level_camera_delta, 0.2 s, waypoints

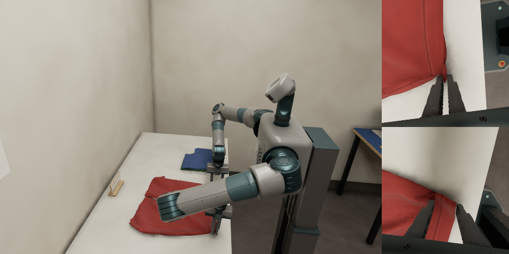R 188 1033 1322, 1 100 -1, 100 -1 -10, 48. L 148 1046 978, -7 100 1, 99 7 -10, 10. Base. Camera 1869, 1 42 91, 100 -3 0

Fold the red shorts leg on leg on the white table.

R500476501499498490500 L500500500500500500496
